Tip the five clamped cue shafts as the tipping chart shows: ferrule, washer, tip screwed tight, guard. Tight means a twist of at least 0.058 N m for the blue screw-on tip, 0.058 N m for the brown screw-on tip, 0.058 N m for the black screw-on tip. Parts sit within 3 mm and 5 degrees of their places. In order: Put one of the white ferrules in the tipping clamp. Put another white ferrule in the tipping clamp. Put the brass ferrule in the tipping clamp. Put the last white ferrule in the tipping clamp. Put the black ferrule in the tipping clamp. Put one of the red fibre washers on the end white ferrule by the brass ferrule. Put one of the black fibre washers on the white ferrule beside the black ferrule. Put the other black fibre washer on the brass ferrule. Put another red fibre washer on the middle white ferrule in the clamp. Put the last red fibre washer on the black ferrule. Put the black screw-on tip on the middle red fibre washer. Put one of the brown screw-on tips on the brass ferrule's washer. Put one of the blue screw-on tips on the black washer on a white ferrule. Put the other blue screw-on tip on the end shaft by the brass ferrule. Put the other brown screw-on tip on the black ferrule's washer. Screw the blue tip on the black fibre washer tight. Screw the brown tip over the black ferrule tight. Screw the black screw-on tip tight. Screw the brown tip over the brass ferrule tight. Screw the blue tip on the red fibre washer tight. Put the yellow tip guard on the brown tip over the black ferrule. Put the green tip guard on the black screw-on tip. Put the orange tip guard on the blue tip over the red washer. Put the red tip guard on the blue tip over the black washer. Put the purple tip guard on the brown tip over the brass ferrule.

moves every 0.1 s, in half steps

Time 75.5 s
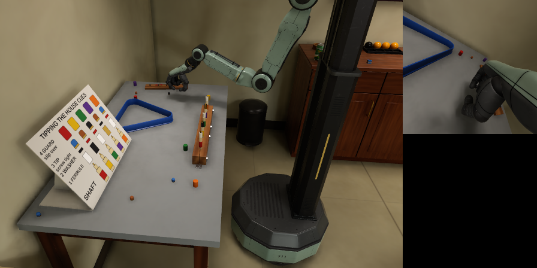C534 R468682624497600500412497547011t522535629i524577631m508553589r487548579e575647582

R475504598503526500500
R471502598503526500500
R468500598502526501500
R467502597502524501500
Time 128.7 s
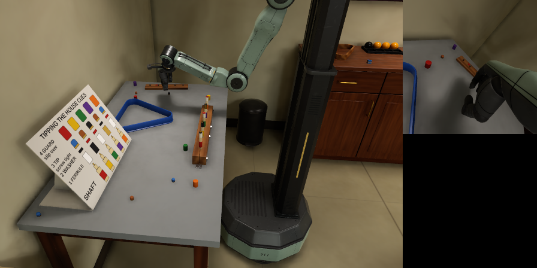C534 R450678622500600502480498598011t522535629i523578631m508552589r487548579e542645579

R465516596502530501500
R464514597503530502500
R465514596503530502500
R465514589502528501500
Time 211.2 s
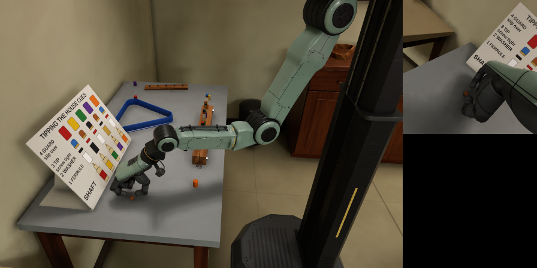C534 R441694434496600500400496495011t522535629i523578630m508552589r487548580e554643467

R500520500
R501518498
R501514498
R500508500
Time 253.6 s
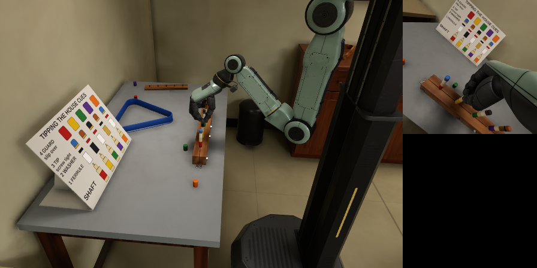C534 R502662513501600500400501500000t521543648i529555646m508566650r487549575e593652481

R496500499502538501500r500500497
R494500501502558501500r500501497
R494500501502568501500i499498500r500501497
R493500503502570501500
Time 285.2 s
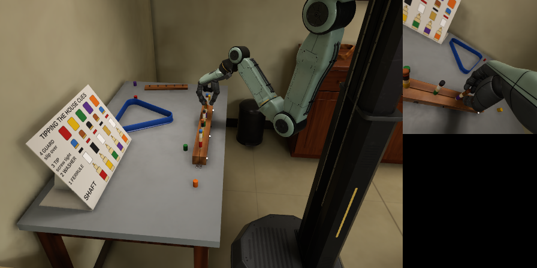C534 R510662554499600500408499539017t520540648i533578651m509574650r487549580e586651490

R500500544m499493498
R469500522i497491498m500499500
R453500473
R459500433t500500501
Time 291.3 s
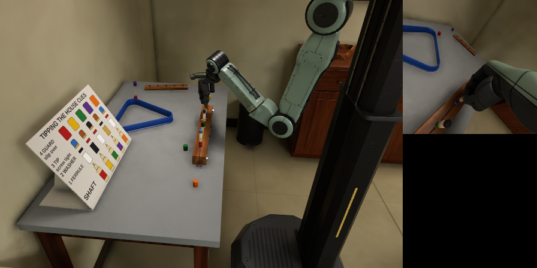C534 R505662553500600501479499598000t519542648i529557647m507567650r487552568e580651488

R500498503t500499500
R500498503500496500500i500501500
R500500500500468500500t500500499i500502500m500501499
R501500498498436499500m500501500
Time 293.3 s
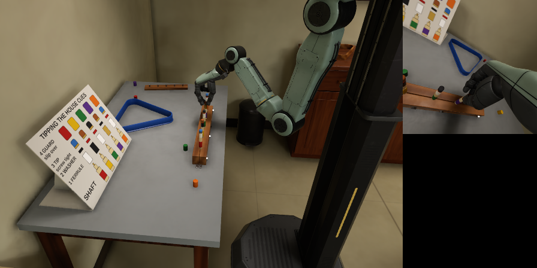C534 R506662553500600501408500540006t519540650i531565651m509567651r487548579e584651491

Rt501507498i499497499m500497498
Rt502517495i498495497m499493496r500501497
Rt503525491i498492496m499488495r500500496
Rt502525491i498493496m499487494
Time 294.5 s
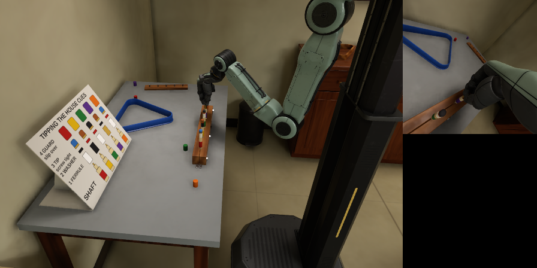C534 R506662553500600500461500592000t518545648i529555646m507567650r487550569e583651488

R497498508500558500500
R497498508502528501500i500501500r499502499
hold
R498498506
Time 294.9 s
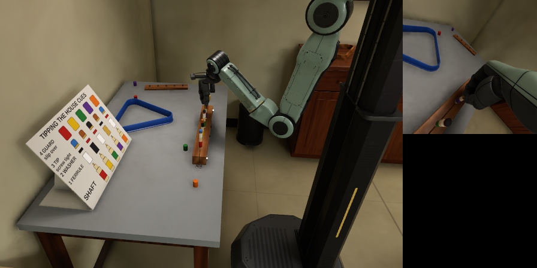C534 R506662553500600500479500598000t517545648i528554645m507567650r486552568e580651488

hold
Rt502512497m500493497
R498500506t500499500i500499500m500499500
Ri500501500m500501500
R498502506
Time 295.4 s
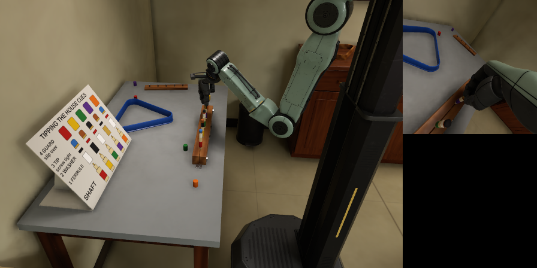C534 R505662553500600500479500598000t516542649i528552645m507568650r486552568e580651488

Rt501501500i500503501m500501500
Rt501501499i501504501m500502500
R500500503t501498499i501508502m500505500
Ri501509502
R500492503t502498500i501509503m500502500
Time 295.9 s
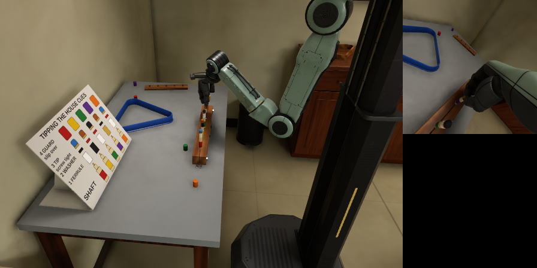C534 R505662554500600500479499598006t517539648i528557645m507572650r486552568e580651489

R500478503t501500500i501507502
R503466510500496500500i501502501
R508464520500488500500t501501500i501504501r501498505
R512474531498478499500i501506502m501500500r501497508
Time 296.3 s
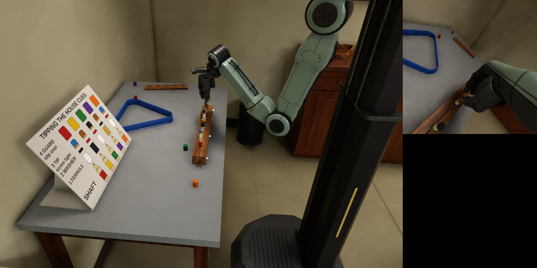C534 R506656556500600501475499597009t518539648i530564647m507572650r486552569e577650491

R513486539500472500500i501507502r501497508
R515496543500468500500t501501501r500499506
R516498546500468500500i500503501r500499504
R515498548500468500500r500500503
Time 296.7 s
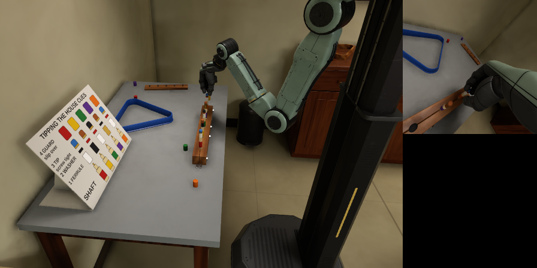C534 R509654564500600500456500590012t519540649i531570649m508572650r487549577e578649495

R515498548500468500500
R514502545502468501500
R515508541502468501500
R511516533502472501500
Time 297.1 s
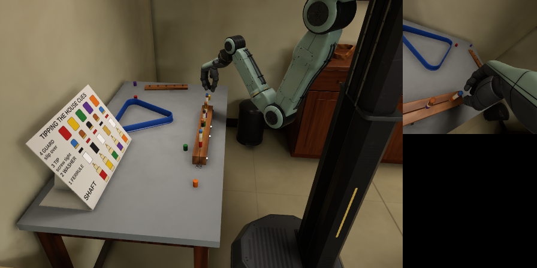C534 R512655575500600500432500574012t519540649i530571650m508572650r487549579e578648501

R506522522500476500500
R503526512500482500500
R503526507
R502522501500498500500
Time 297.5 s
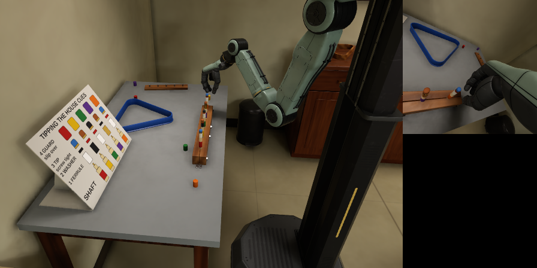C534 R513660579500600500423500564012t519540649i530571650m508572650r487549579e580648502

R501512498
R500506500
hold
R498500499
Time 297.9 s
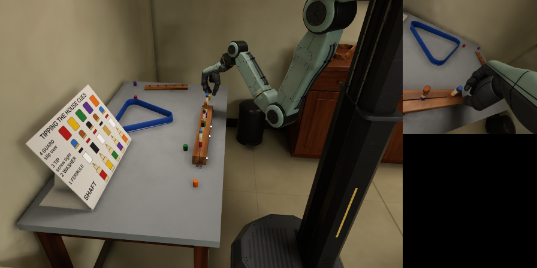C534 R513662579500600500423500564012t519540649i530571650m508572650r487549579e580649502

hold
hold
hold
R486500502
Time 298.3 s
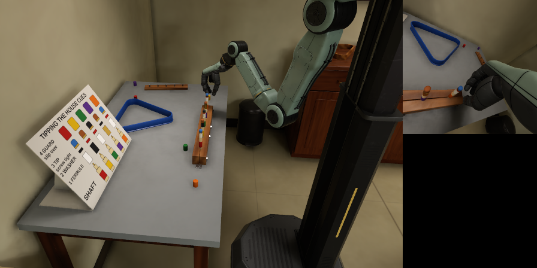C534 R513662579500600500423500564012t519540649i530571650m508572650r487549579e580649502

R471500499
R454500471
R448500442
R479500438500498503500
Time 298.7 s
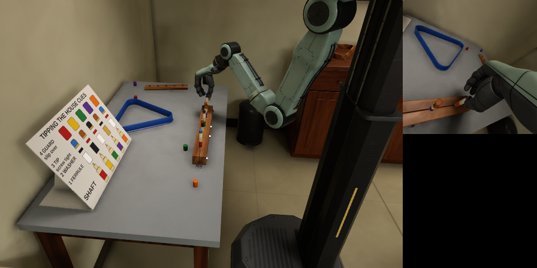C534 R504662571500600500423500564016t516536650i530572650m508572650r487549579e578649500

R512498452t509507499
R533500492t502502499
R536500531
R541502549498502499500m500496498
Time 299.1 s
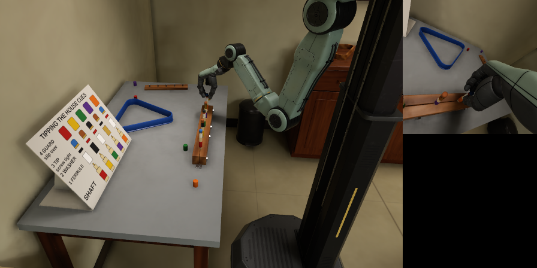C534 R510662571499600501422499563015t520541649i530572650m508578652r487549579e581650497

R540502547m499491496
R512500541m500496498
R477500528i499492498m500499500
R449498485i500497499m500501500
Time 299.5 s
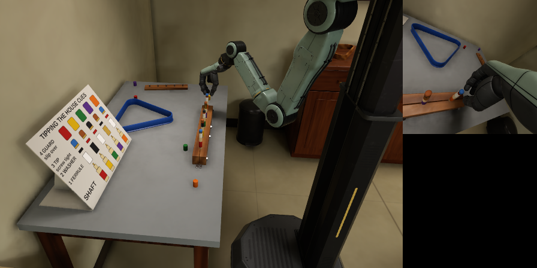C534 R509662578499600500423500564011t520541648i531571650m508571649r487549579e579648502

R444500447i500500501
R476500438i500501500m500501500
R512498452t508507499i500501500
R533500492t502502500
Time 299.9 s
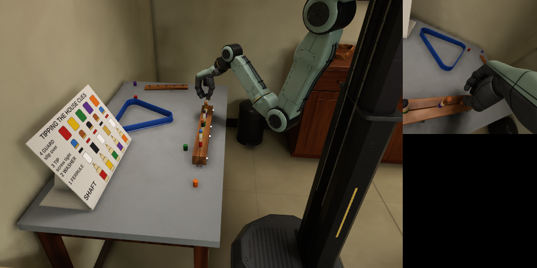C534 R507662567500600500423499564014t520540648i531572650m508574650r487549579e581650496

R536500529
R542502548t499500500
R541502549m499490497
R511498543
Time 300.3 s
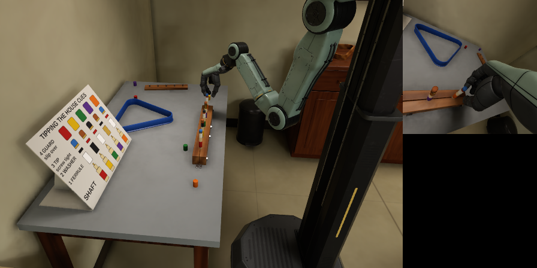C534 R513662576499600500423500564015t520540649i532576651m508572649r487549579e582649499

R476498527i498492498m500499500
R449500485
R444502447i500499500
R476500438m500501500
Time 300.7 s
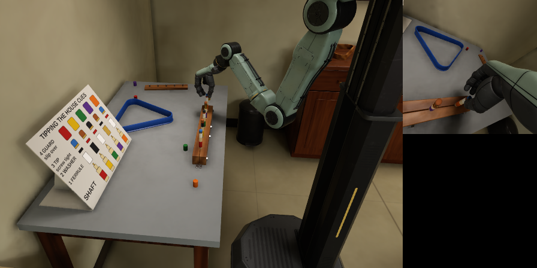C534 R504662571500600500423500564016t516536649i531571650m508572650r487549579e578649500

R512498452t509507499i500501500
R533500492t502502500
R536500529
R541502549m499496499
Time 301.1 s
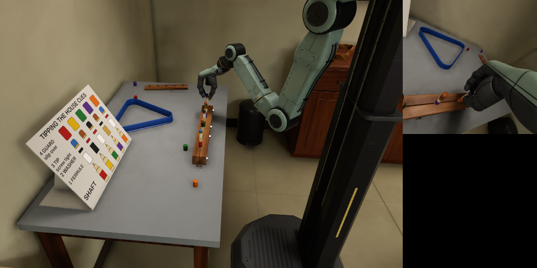C534 R510662571499600500423499563016t520540649i531572649m509579652r487549579e581650497

R541502549m498490497
R512498541i499497500
R477498525i499492499m500499500
R448498487i500497500
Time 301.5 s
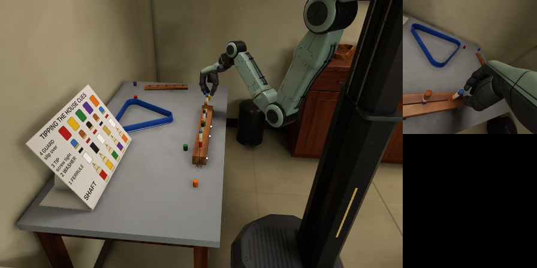C534 R510662578499600500423500564012t520540649i531572650m508571650r487549579e580648502

R443502446i500499500
R476500438i500501500m500501500
R512498452t508507499
R533500492t502502500
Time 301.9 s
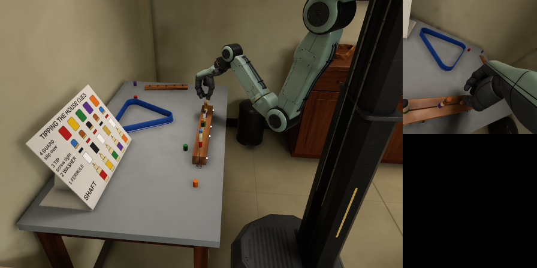C534 R507662567500600500423499564014t520540649i531572650m508574650r487549579e581650496

R536502529t500501500
R542502548t499500500
R542502548m499490497
R511498543
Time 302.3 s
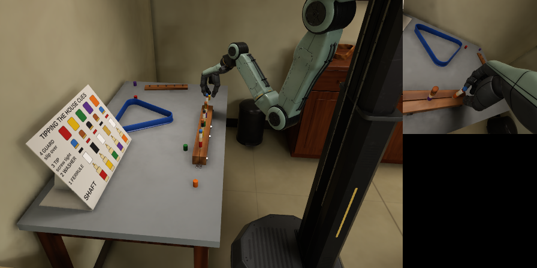C534 R513663576499600500423500563015t520540649i532577651m508572650r487549579e582649499

R477500528i498491498m500499500
R448498487
R443500446i500499500
R476500438i500501500m500501500
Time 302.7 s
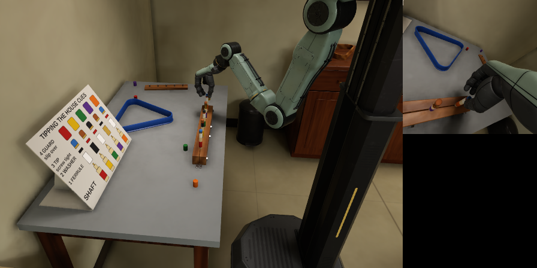C534 R504662571500600500423500564016t516536649i531571650m508571650r487549579e578649500

R512500452t509508499
R533500492t502502500
R536500529
R542502548
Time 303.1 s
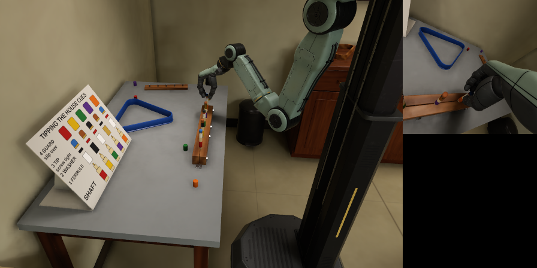C534 R510662571499600500423499563016t520540649i531572650m509579652r487549579e581650497

R542502548m499490497
R511498543
R477500528i498491498m500499500
R448498487m500501500
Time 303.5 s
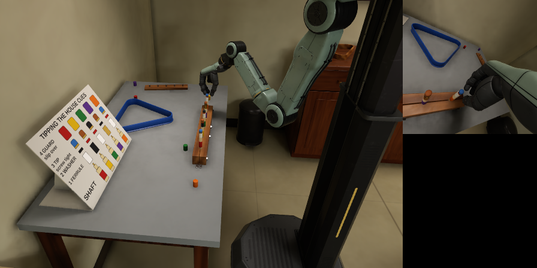C534 R510662578500600499423500564012t520540649i531571650m508571650r487549579e580648502

R444500447i500499500
R477500436i500501500
R512500452t508508498
R532500494t502502499
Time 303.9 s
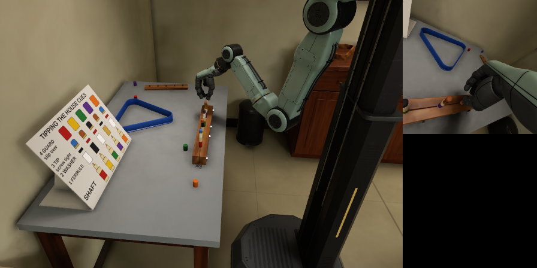C534 R507662567500600500423499564013t520541648i531572650m508574650r487549579e581650496

R535500530t500501500
R542502548t499499500
R540502547m498491497
R512500541
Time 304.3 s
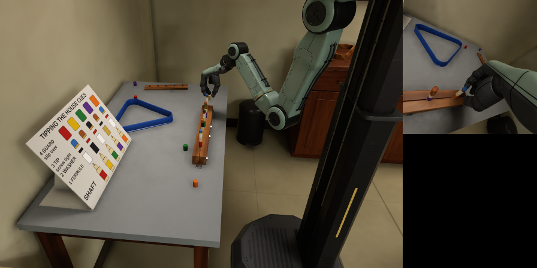C534 R513662575499600500423499563016t520540648i532579651m508573650r487549579e582649499

R477500528i498492498m500499500
R448498487
R443500446i500499500
R477500436i500501500m500501500
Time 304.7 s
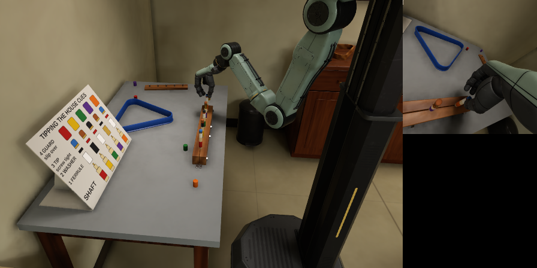C534 R504662571500600500423500564016t516536649i530571650m508572650r487549579e578649500

R512498452t509508499
R533500492t502503500
R538500530t500501500
R541502549m499496499
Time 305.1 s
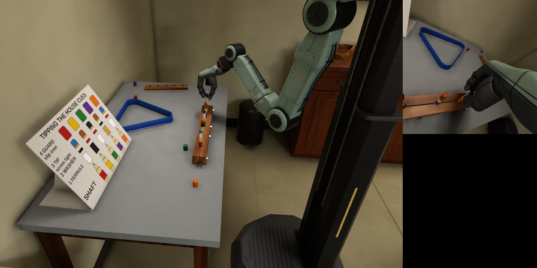C534 R510662571499600500423499563016t520541648i530572650m509579652r487549579e581650497

R541504549m498490497
R514500542m500494499
R477500528i499492499m500499500
R448498487
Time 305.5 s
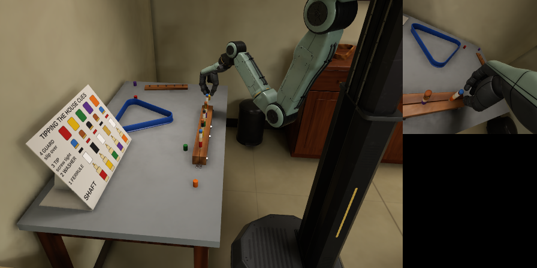C534 R509662578499600499423500564012t519541648i531572650m508571650r487549579e580649502

R443500446i500499500m500502500
R477500436
R511498451t511507500i500501500
R520500497t503502500
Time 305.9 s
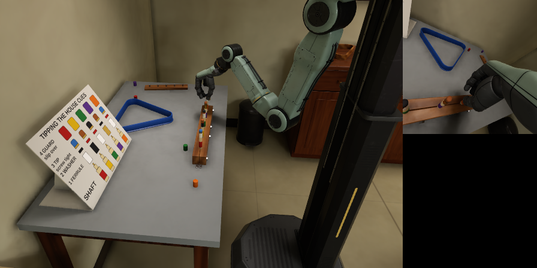C534 R506662567500600500423499564013t520540649i531572650m508573650r487549579e581650496

R510500537
R503500540t499500500m500499500
Rm500498500
R502498501
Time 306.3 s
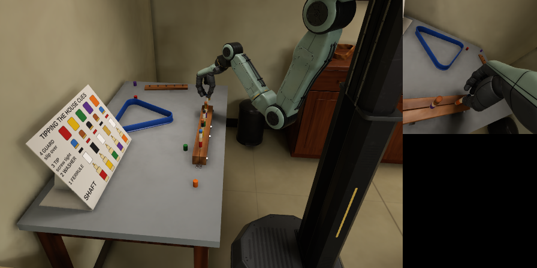C534 R507662573500600500423500564014t520539649i531572650m508572650r487549579e579649499

hold
hold
hold
hold
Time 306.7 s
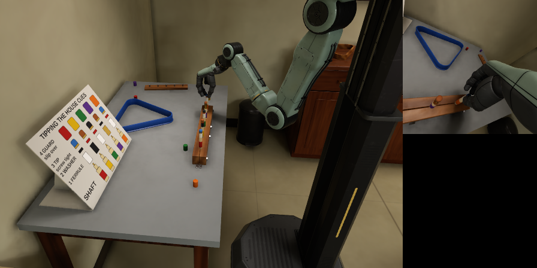C534 R507662573500600500423500564013t520539649i531572650m508572650r487549579e579649499

hold
R498500496
hold
hold
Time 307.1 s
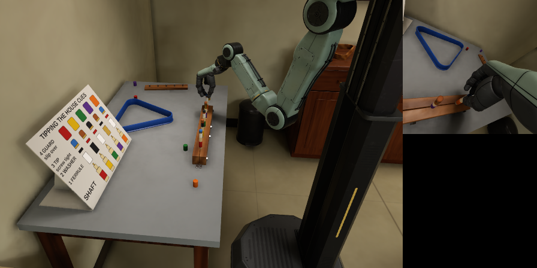C534 R507662573500600500423500564013t519540649i531572650m508572650r487549579e579649499

hold
hold
Ri500496500m500496500
Ri500495500m500495500
Ri500494500m500494500
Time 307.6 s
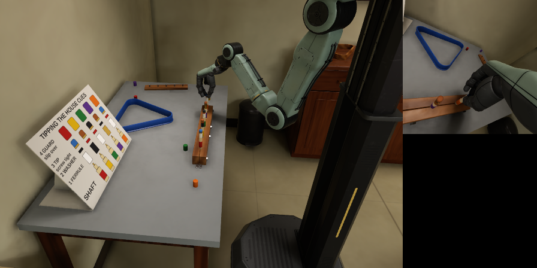C534 R507662573500600500423500564009t519540649i531568650m508568650r487549579e579649499

Ri500494500m500494500
Ri500494500m500500499
Rt501509497i499497498m499495497r500500499
Rt502518494i498495496m499491495r500500496
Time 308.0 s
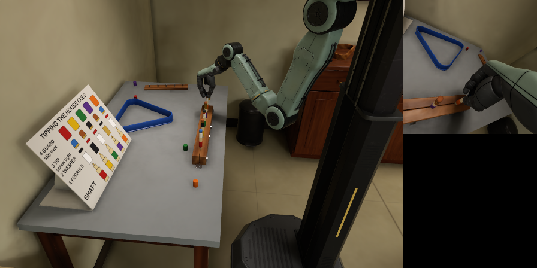C534 R507662573500600500423500564004t520541648i530561649m508567650r487549579e579649499

Rt502521493i498494496m499489495
R499498502500506500500t501512497i500499500m500492497r500500496
R499498502500518500500t500508498i500502501m499493497r500500497
R498498503500538500500t499511497i500501501m499491496r500500497
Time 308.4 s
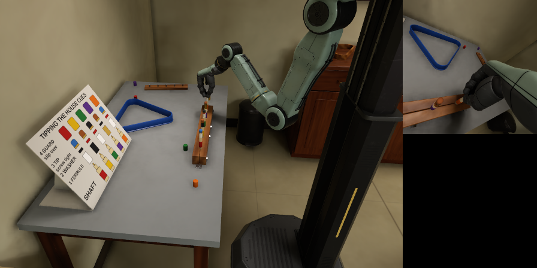C534 R507662573500600500430500571002t520543648i529560648m508567650r487549574e579649499

R498500503500558500500t499509497i500501500m499492496r500500497
R499500504501568498500m500493497r500501497
R501500506501572498500t501512496i500499499m500492496r500501497
R499500504500574500500t501515495i500498499m499491495r500501497
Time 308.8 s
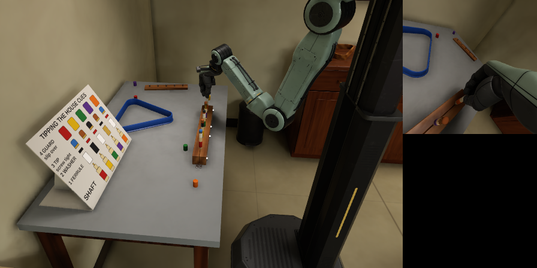C534 R507662574499600500475500597002t519542648i529560647m509567650r487550570e576649497

R500500503500574500500t502517494i500497499m499490495
R500498503501556498500t503519493i499497499m499488494r499501498
R500498503501526498500t503521492i499497499m499487494r499502499
Ri499497499
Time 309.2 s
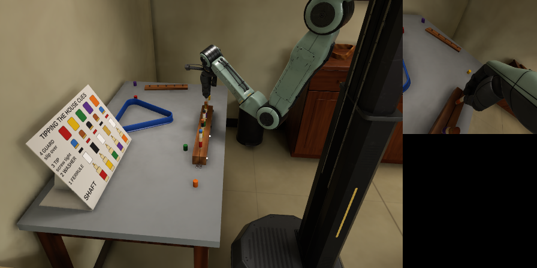C534 R507662574499600501507500600000t519543648i529558647m508567650r486551568e570647498

Rt503522493m499486494
hold
Rt502511497i500499500m499493497
Rt500500499i500501500m499500500
R499498502
